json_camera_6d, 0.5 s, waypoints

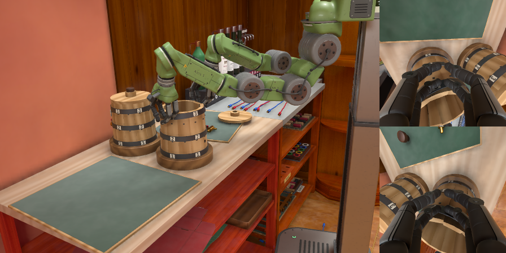R 39 -102 1556, -28 88 38, 79 44 -43, 5, tips 18 -10 147, 18 11 147, -18 11 146, -18 -11 147. L -97 -32 1378, -9 79 60, -79 -43 44, 5, tips 19 10 146, 18 -10 147, -18 -10 146, -18 11 147. Base. Camera 643, -5 -94 -34
{"right": {"position": [0.039, -0.102, 1.556], "rotation": [0.547, -0.172, 0.819, 0.787, 0.438, -0.434], "gripper": 0.005, "thumb": [0.018, -0.010, 0.147], "index": [0.018, 0.011, 0.147], "middle": [-0.018, 0.011, 0.146], "ring": [-0.018, -0.011, 0.147]}, "left": {"position": [-0.097, -0.032, 1.378], "rotation": [-0.611, 0.431, -0.664, -0.786, -0.430, 0.444], "gripper": 0.005, "thumb": [0.019, 0.010, 0.146], "index": [0.018, -0.010, 0.147], "middle": [-0.018, -0.010, 0.146], "ring": [-0.018, 0.011, 0.147]}, "base": [0.000, 0.000, 0.000]}

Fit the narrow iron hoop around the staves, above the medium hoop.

{"right": {"position": [0.036, -0.114, 1.554], "rotation": [0.419, -0.177, 0.891, 0.813, 0.510, -0.281], "gripper": 0.005, "thumb": [0.018, -0.010, 0.147], "index": [0.018, 0.011, 0.147], "middle": [-0.018, 0.011, 0.147], "ring": [-0.018, -0.009, 0.146]}, "left": {"position": [-0.102, -0.044, 1.375], "rotation": [-0.723, 0.408, -0.557, -0.676, -0.581, 0.452], "gripper": 0.004, "thumb": [0.019, 0.010, 0.146], "index": [0.018, -0.011, 0.146], "middle": [-0.018, -0.010, 0.147], "ring": [-0.018, 0.011, 0.146]}, "base": [0.000, 0.000, 0.000]}
